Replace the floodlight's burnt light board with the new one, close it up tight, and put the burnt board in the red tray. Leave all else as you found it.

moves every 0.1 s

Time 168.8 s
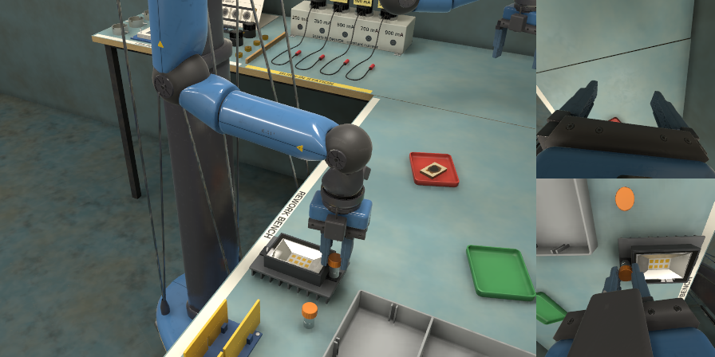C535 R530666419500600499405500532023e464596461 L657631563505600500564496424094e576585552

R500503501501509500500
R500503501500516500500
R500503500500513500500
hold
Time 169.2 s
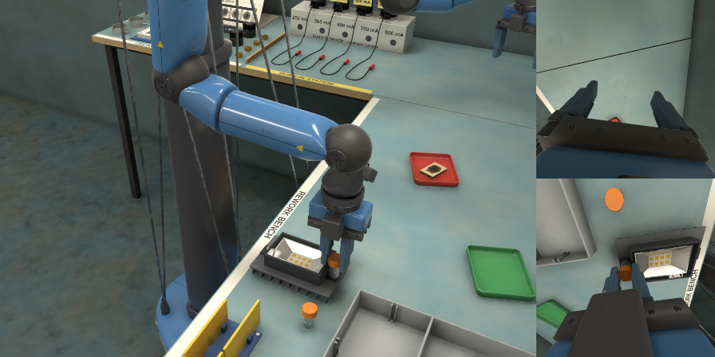C535 R530666419500600500411500546023e464596461 L657631563505600500564496424094e576585552

hold
hold
hold
hold
R500502500500500499500
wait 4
R500502500500500499516
hold
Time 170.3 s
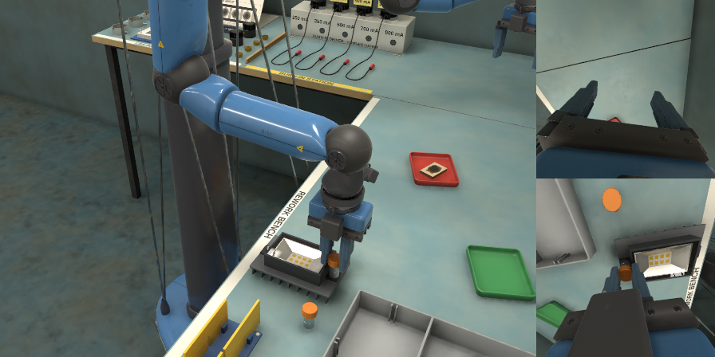C535 R530666419500600500412500547023e464596461 L657631563505600500564496424094e576585552

hold
hold
hold
R500501500
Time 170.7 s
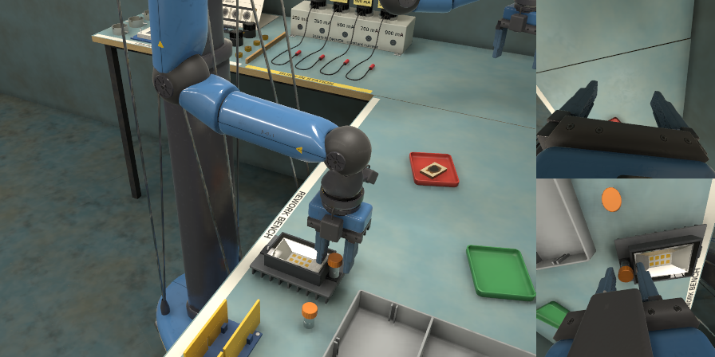C535 R530666419500600500412500547039e464596461 L657631563505600500564496424094e576586552

R500499500
R500492500
R499484499500500500506
R495484492500498501500
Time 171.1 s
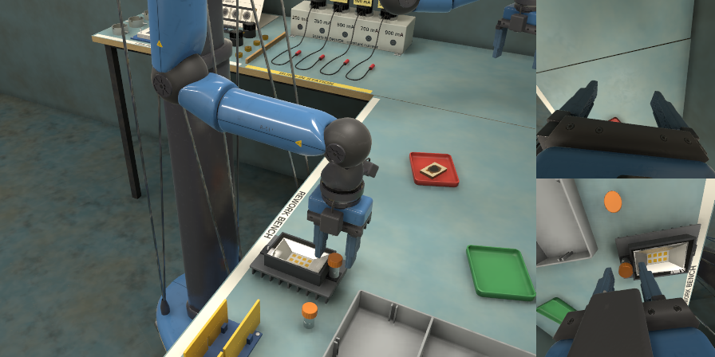C535 R530662418500600500412500547045e463596462 L657631563505600500564496424094e576585552

R492489485500495500500
R494494487500477500500
R497498495500457500500
R500500499500448500500
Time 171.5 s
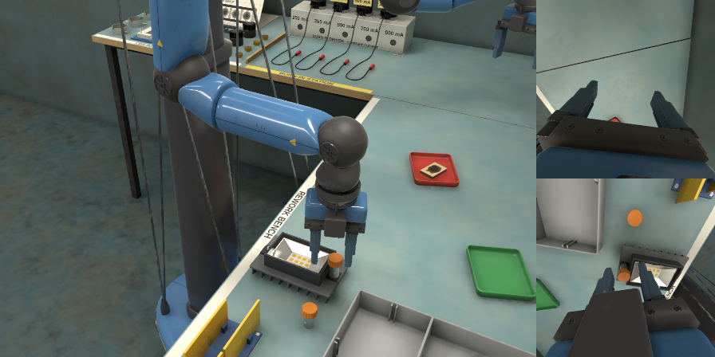C535 R528660414500600500400500503045e464596462 L657631563505600500564496424094e576585552

R500500501500446500500
R500500501500445500500
R499500498500448500500
R492502484500465500500
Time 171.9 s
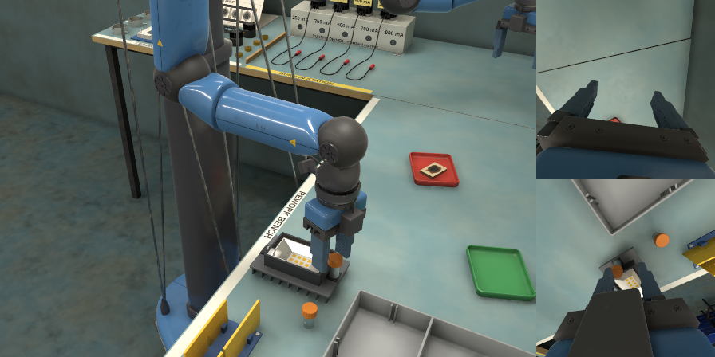C535 R527660413500600500427500432045e464596462 L657631563505600500565496424094e576585552

R484504470500484500494
R481505465500493500500
R483505467499495500500
R487507475499496501510
